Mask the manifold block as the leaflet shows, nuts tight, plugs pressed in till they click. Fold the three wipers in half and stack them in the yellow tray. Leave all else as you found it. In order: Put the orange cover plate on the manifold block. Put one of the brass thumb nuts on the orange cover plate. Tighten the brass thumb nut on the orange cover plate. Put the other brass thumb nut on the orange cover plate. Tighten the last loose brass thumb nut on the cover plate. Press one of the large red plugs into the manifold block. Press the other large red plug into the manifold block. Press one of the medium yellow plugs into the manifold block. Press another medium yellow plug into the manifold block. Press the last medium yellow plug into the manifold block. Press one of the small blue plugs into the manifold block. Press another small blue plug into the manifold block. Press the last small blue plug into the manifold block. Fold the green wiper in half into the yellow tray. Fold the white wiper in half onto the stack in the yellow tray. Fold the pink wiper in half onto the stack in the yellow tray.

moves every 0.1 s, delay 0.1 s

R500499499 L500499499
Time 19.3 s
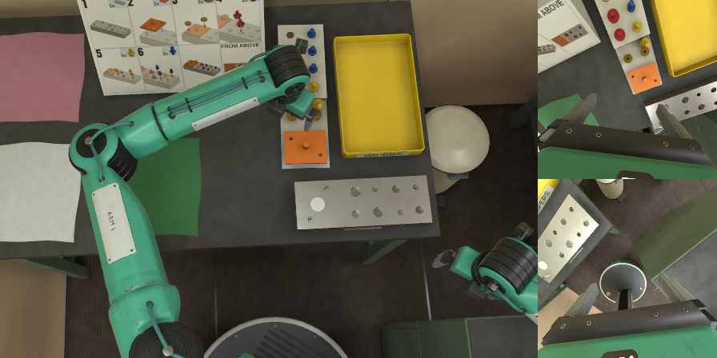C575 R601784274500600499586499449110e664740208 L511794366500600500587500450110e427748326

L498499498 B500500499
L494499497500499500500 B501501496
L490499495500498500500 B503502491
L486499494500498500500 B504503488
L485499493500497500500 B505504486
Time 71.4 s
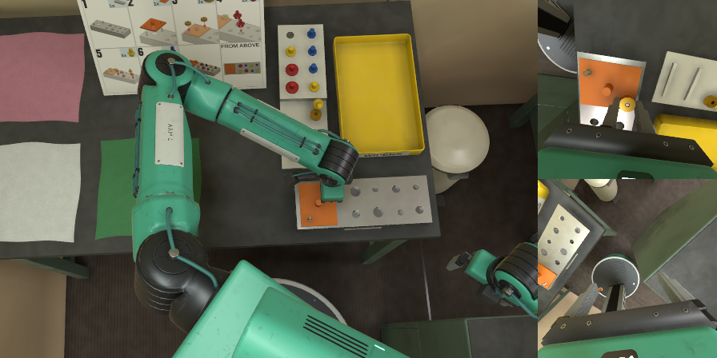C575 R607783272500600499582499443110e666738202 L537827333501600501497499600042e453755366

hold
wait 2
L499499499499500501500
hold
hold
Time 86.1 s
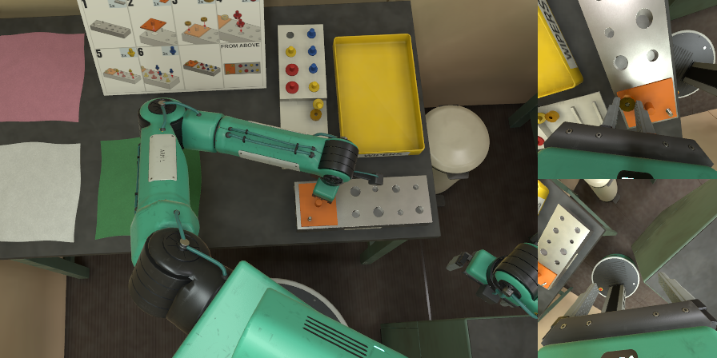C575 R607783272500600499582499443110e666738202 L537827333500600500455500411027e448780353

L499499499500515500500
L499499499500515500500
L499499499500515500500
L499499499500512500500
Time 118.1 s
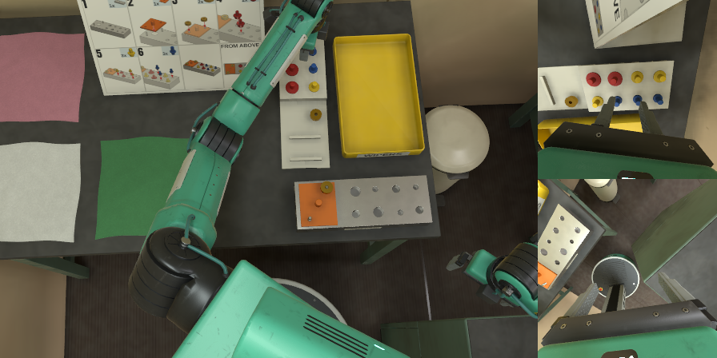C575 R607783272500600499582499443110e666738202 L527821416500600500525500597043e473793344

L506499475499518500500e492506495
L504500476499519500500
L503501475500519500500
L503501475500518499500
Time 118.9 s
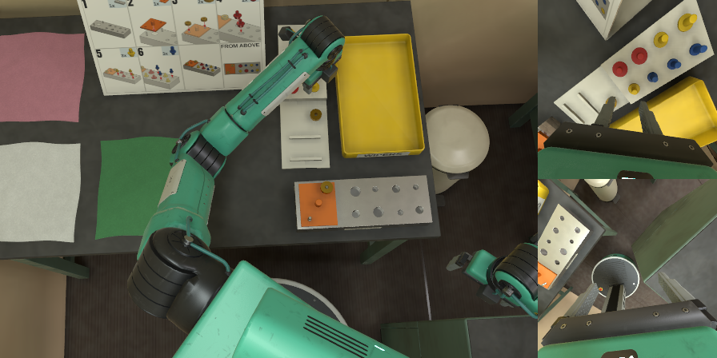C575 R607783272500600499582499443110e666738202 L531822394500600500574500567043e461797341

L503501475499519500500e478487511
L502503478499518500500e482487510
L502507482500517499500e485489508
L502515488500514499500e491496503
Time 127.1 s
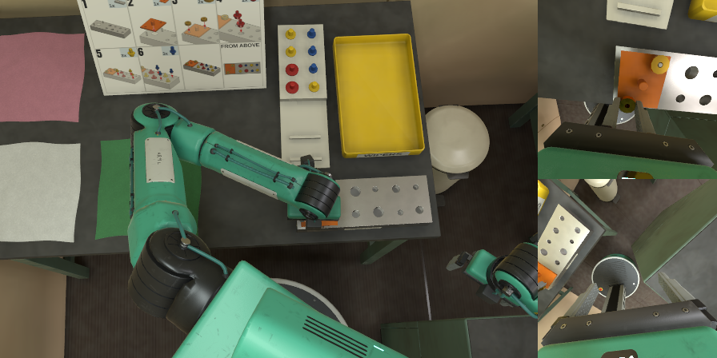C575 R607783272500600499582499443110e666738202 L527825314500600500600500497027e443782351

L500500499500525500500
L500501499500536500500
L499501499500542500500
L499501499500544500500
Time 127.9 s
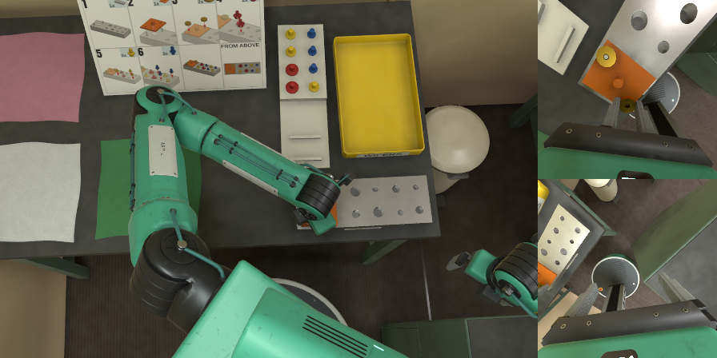C575 R607783272500600499582499443110e666738202 L527827314500600500534500406027e446773357

L499501499500545500500
L499501499500545500500
L499501499500545499500
L499501499500545500500
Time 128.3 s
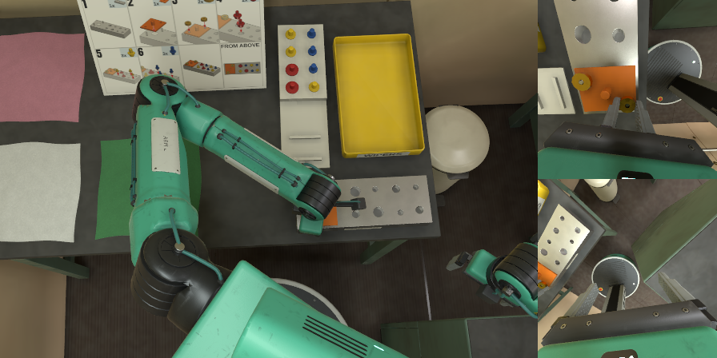C575 R607783272500600499582499443110e666738202 L527827314500600500467500406027e448767360

L499501499500545500500
L499501499500545500500
L499501499500545500500
L499501499500546500500
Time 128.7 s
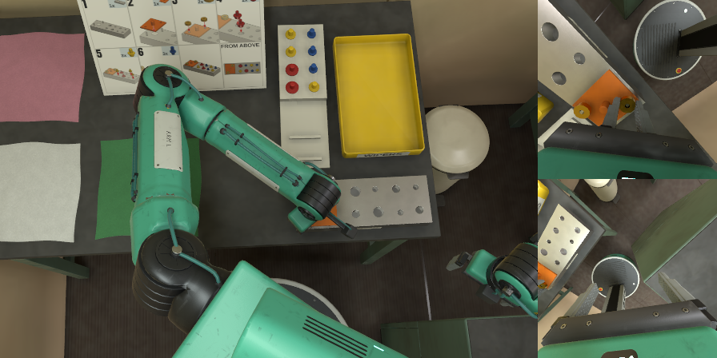C575 R607784272500600499582499443110e666738202 L527827314500600500414500448027e450761363

L499501499500546500500
L499501499500545500500
L499501499500545500500
L499501499500545500500
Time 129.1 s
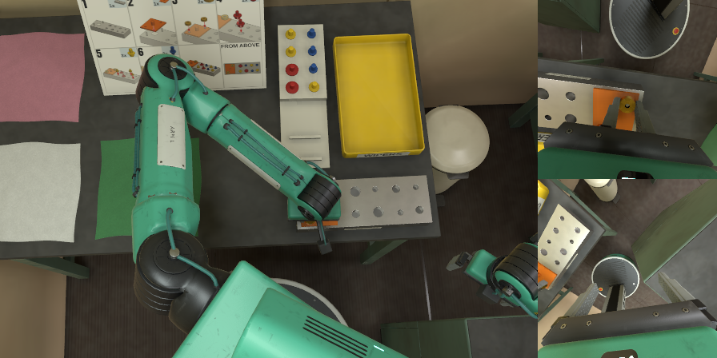C575 R607784272500600499582499443110e666738202 L527827314500600500401500515027e453756366

L498501499500545500500
L498501499500545500500
L498502499500545500500
L498502499500545500500
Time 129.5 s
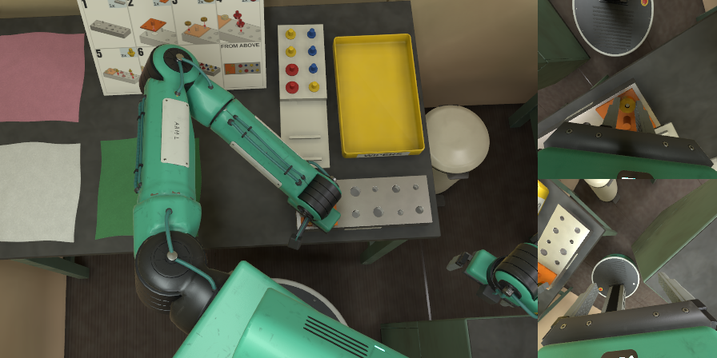C575 R607784272500600499582499443110e666738202 L527827314500600500433500575027e456750368

L498501499500544500500
L498501499500537500500
L498501499500528500500
L498501499500516500500
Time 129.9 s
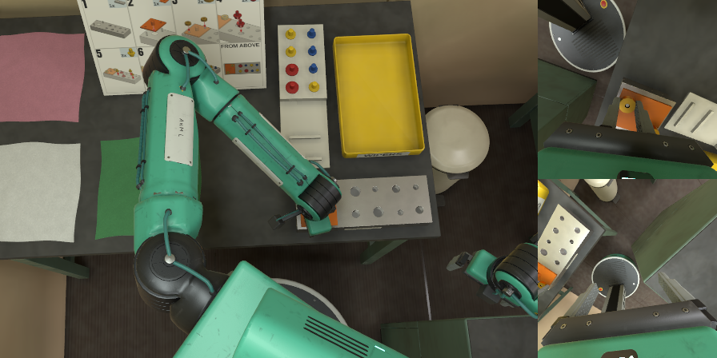C575 R607784272500600499582499443110e666738202 L527827314500600500483500599027e459745369

hold
hold
L498501499500500500504
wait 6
L498501499500503500500
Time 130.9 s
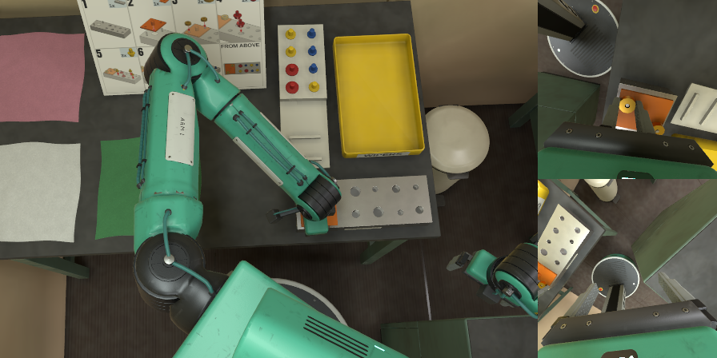C575 R607783272500600499582499443110e666738202 L527827314500600501489499599027e459744369

L498501499499509500500
L498501499499513500500
L498501499500514500500
L498501499500515500500
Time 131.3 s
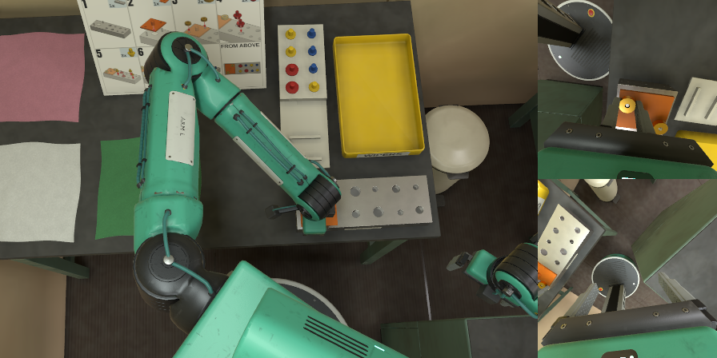C575 R607783272500600499582499443110e666738202 L527827314501600500504500600027e460743369

L498501499500515501500
L498501499500515501500
L498501499500515500500
L498501499500515500500
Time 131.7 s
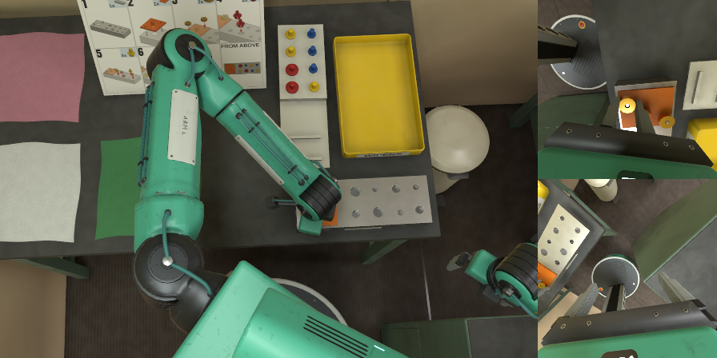C575 R607784272500600499582499443110e666738202 L527827314500600500527500596027e461740370

L498501499500515500500
L498501499500515500500
L498501499500514501500
L498501499500511501500
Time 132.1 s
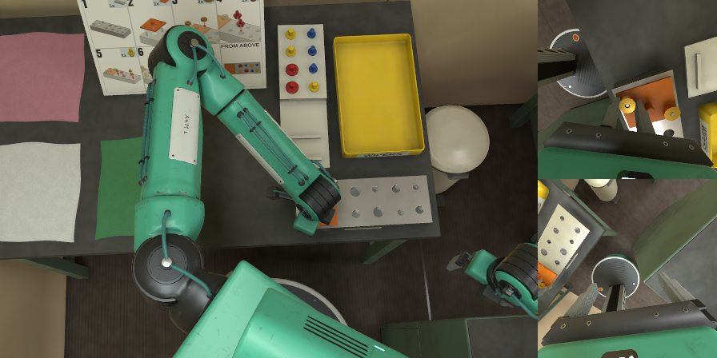C575 R607783272500600499582499443110e666738202 L527827314500600500548500588027e463738370

hold
L498501499500501500500
hold
hold
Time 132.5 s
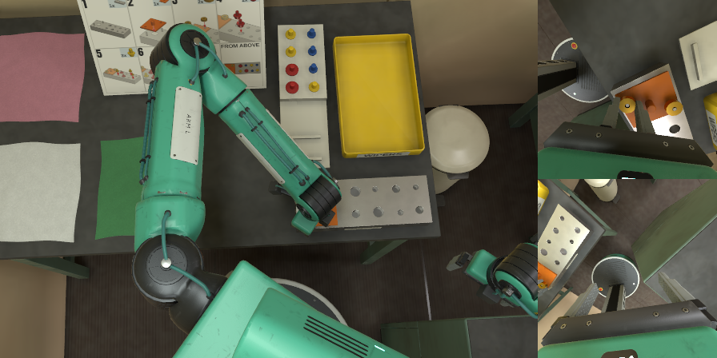C575 R607783272500600499582499443110e666738202 L527827314500600500555500584027e463738370

L499499499500500500515
hold
hold
L499500500
hold
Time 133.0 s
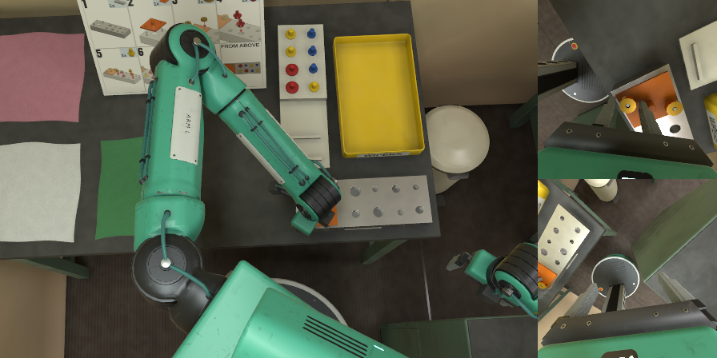C575 R607783272500600499582499443110e666738202 L527827314500600500555500584042e463738370

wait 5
L500500500
hold
hold
hold
L499499499500487500500
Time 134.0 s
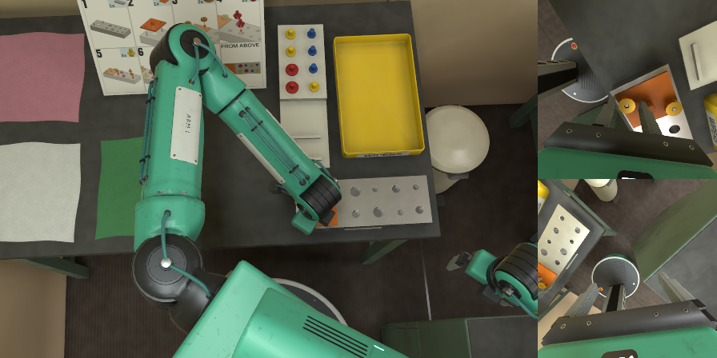C575 R607783272500600499582499443110e666738202 L528827314500600500555500584042e463738370

L499499499500463500500
L499500499500446500500
L499500499501441500500
L499499499501441500500
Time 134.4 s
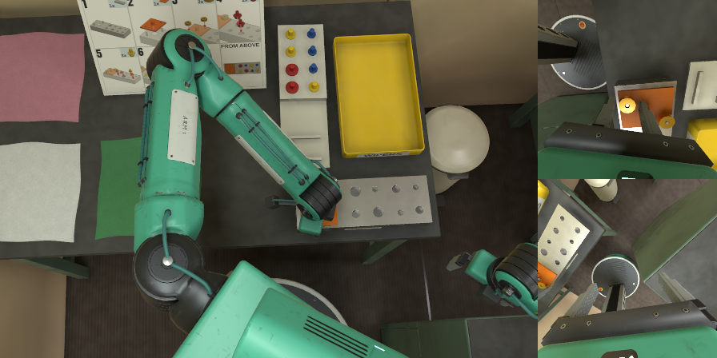C575 R607783272500600499582499443110e666738202 L527827314500600500498500600042e459745369

L499499498500442500500
L499500499500442500500
L499500499501441500500
L499500499501441500500
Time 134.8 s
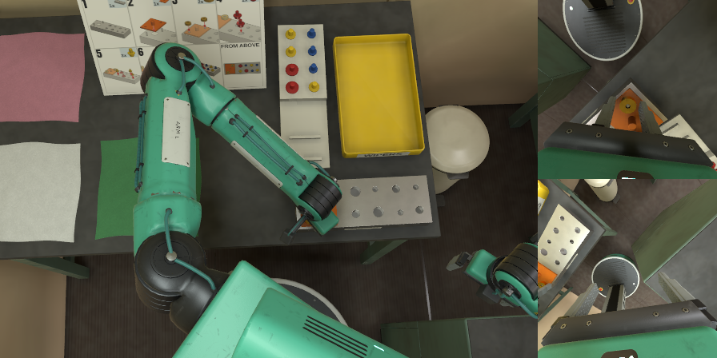C575 R607783272500600499582499443110e666738202 L527827314499600500421500561042e454754366

L499500499500441500500
L500499500500441500500
L500499500500441500500
L499500499500442500500
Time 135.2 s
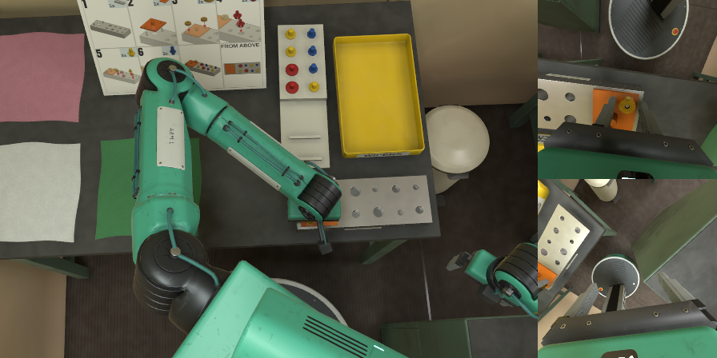C575 R607783272500600499582499443110e666738202 L527827314500600500403499476042e450762363

L499500499501442500500
L499499499501455500500
L500499499500478500500
hold
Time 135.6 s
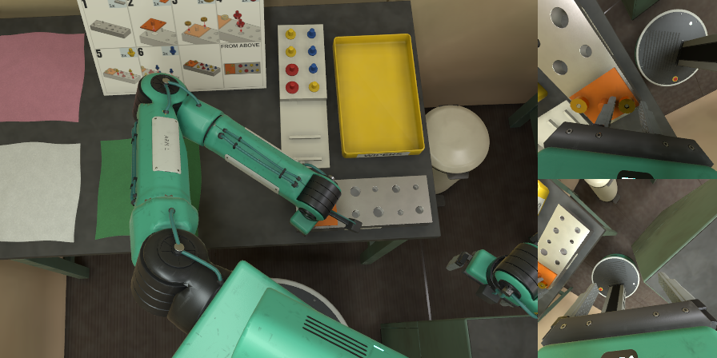C575 R607783272500600499582499443110e666738202 L527827314500600500444500417042e448769360

hold
L499500500
hold
hold
hold
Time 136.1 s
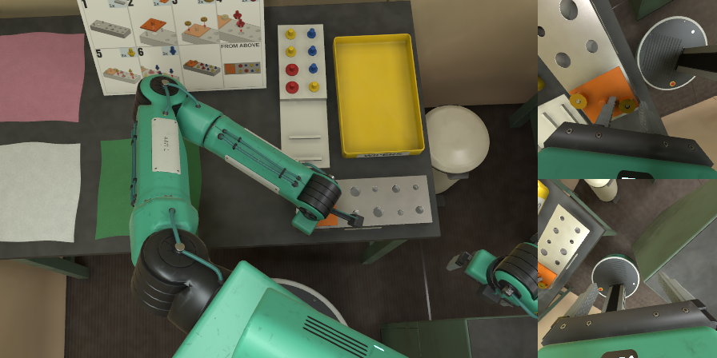C575 R607783272500600499582499443110e666738202 L527827314500600500445500416042e448769360

L499499499500500500494
hold
L500499500500500500494
hold
L499500499500500500494
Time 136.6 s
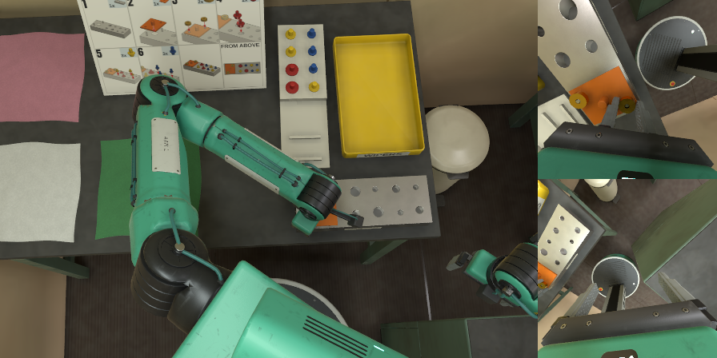C575 R607783272500600499582499443110e666738202 L527827314499600500445499416030e448769360

hold
L499500499500500500494
hold
hold
hold
L499499499
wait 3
L499499499500509500500
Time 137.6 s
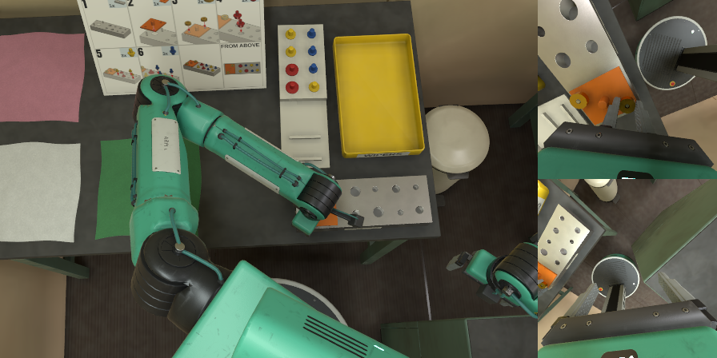C575 R607783272500600499582499443110e666738202 L527827314499600500445499416027e448769360

L499499499500525499500
L499499500500536499500
L499499500500539500500
L500499500501539500500
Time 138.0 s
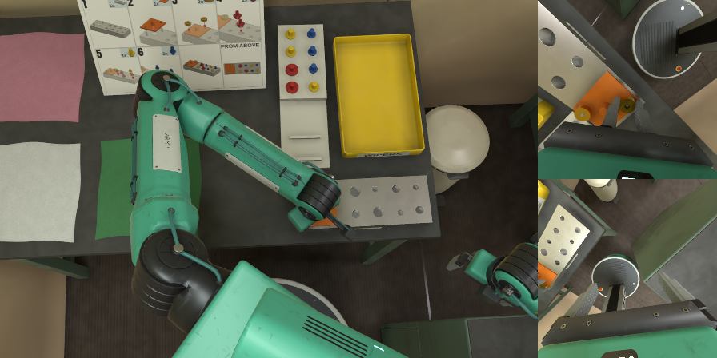C575 R607783272500600499582499443110e666738202 L527827314500600500413499451027e449765362

L500499500501539500500
L500499500500539500500
L500499500500539500500
L499499500500539499500
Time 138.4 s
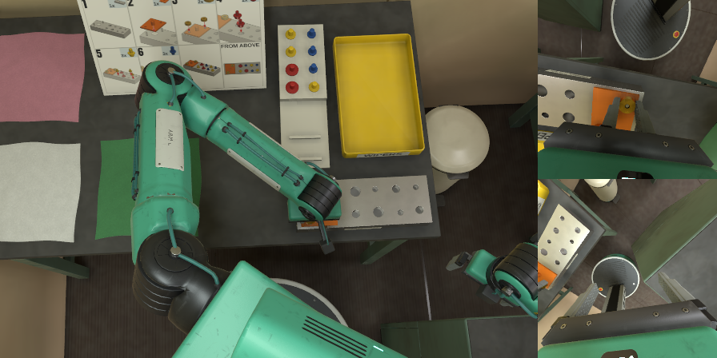C575 R607783272500600499582499443110e666738202 L527827314499600500400499508027e451760364

L499499500500539499500
L499499500501539500500
L499499499501539500500
L499499499500539500500
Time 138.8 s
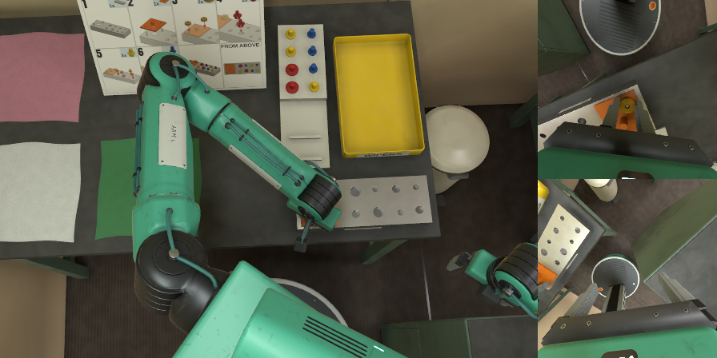C575 R607783272500600499582499443110e666738202 L527827314500600500422499563027e454755366

L499499499500539500500
L499500499500539500500
L499500499500539500500
L499500499500539500500
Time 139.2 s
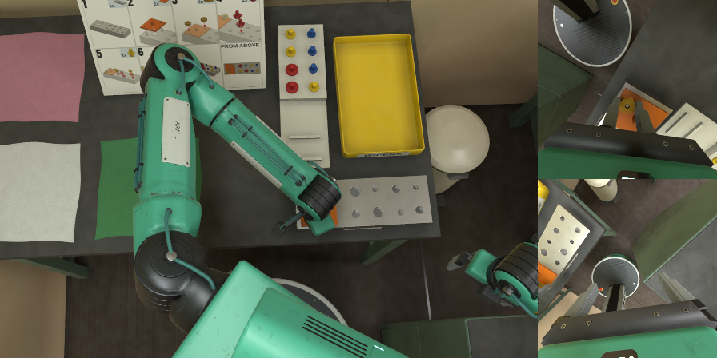C575 R607783272500600499582499443110e666738202 L527827314500600501471499596027e456750368

L499499499500539500500
L499499499500539500500
L499499499500539500500
L499499499500539500500
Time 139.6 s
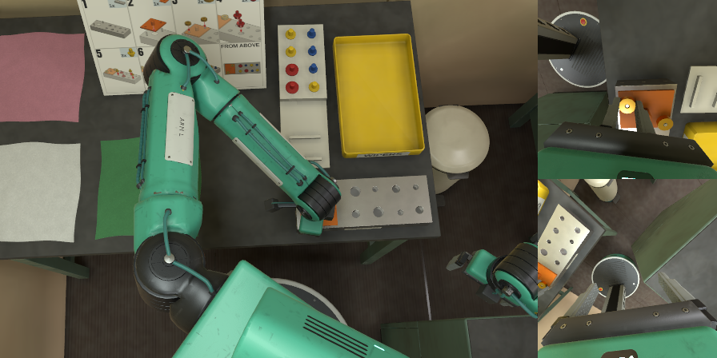C575 R607784272500600499582499443110e666738202 L527827314500600501530499595027e459744369

L499499499500530500500
L499499499500514500500
hold
hold
